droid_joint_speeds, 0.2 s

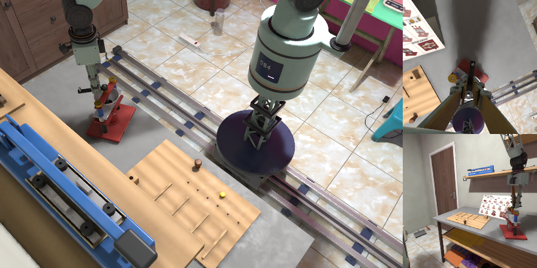R joints 29 48 94 0 38 6, 766 -401 236, 0 0 -100, -56 -83 0, 15. Torso joints 273. Camera 1284 482 1262, -49 -34 -80, -65 76 7

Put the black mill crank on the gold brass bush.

[0.00, 0.00, 0.00, 0.00, -0.01, 0.00, 0.83, 0.000]
